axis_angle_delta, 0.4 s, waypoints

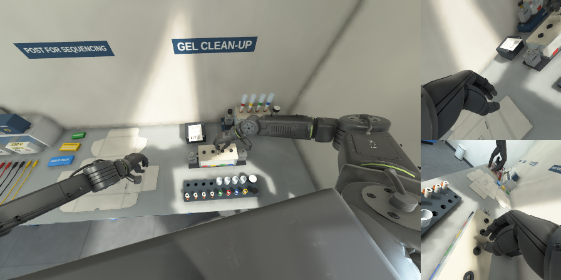R 450 -152 941, 4 6 -100, 32 95 7, 10, tips 12 27 105, 20 50 106, 4 50 105, -9 36 47, -18 35 43. L 412 197 980, 0 0 -100, -96 29 0, 12, tips 12 -27 105, 20 -52 105, 6 -51 105, -8 -34 55, -18 -33 50. Base. Head -14 56. Camera 122 -17 1531, 54 -13 -83, -24 -97 0

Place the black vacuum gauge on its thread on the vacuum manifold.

right position: -2.0 -4.7 2.8; rotation: -0.07 0.06 -1.00 29.6; gripper: 1.1; thumb: 0.0 0.0 0.0; index: 0.0 0.1 0.0; middle: 0.1 0.1 0.0; ring: 0.0 -0.2 0.7; little: 0.0 -0.2 0.5
left position: 0.0 0.0 0.0; gripper: 1.3; thumb: 0.0 0.0 0.0; index: 0.0 -0.1 0.0; middle: 0.0 -0.1 0.0; ring: 0.0 0.0 -0.1; little: 0.0 0.0 0.0
base: 0.0 0.0 0.0
